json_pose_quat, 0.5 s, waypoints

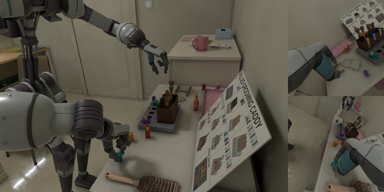R 574 -312 37, 0 0 -100, 24 97 0, 5, tips 21 39 153, 24 75 154, 9 54 81. L 593 268 153, 22 -4 -97, -96 17 -23, 18, tips 21 -31 153, 23 -84 154, 9 -54 93. Base. Camera 864 -794 528, -31 84 -44, 95 31 -7
{"right": {"position": [0.574, -0.312, 0.037], "rotation": [0.001, -0.119, -0.993, -0.002], "gripper": 0.005, "thumb": [0.021, 0.039, 0.153], "index": [0.024, 0.075, 0.154], "middle": [0.009, 0.054, 0.081]}, "left": {"position": [0.593, 0.268, 0.153], "rotation": [0.072, -0.637, 0.763, -0.089], "gripper": 0.018, "thumb": [0.021, -0.031, 0.153], "index": [0.023, -0.084, 0.154], "middle": [0.009, -0.054, 0.093]}, "base": [0.000, 0.000, 0.000]}

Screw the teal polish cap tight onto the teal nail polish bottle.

{"right": {"position": [0.579, -0.247, 0.088], "rotation": [0.000, -0.029, -1.000, 0.000], "gripper": 0.000, "thumb": [0.023, 0.049, 0.150], "index": [0.026, 0.066, 0.152], "middle": [0.009, 0.055, 0.079]}, "left": {"position": [0.592, 0.268, 0.153], "thumb": [0.021, -0.030, 0.153], "index": [0.022, -0.084, 0.154], "middle": [0.009, -0.054, 0.092]}}
